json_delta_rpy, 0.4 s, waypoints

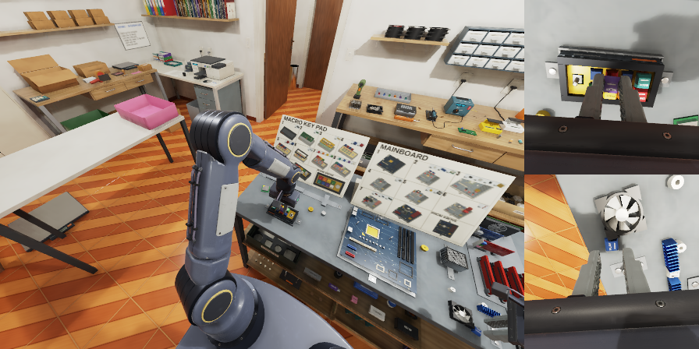R 387 -487 55, 1 0 -100, 97 -22 1, 24. L 448 179 56, 0 0 -100, 1 100 0, 17. Base. Camera 43 40 695, 60 35 -72, 50 -86 0

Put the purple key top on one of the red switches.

{"right": {"position": {"x": -0.1, "y": -0.1, "z": 0.0}}, "left": {"position": {"x": -0.1, "y": -0.1, "z": -5.4}, "rotation": {"roll": 0.0, "pitch": 0.0, "yaw": -0.1}, "grip": 0.00}, "base": {"forward": 0.1, "left": 0.0, "turn_left": 0.0}}
